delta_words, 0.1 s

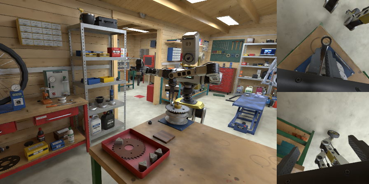R 11 289 1430, 0 100 0, 6 0 100, 110. L 286 367 1168, 0 100 3, 99 1 -17, 12. Base. Camera 500, 1 26 97, 100 -3 0

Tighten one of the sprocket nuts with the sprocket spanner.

R near 1 L right 7 near 4 cw 2 close 12
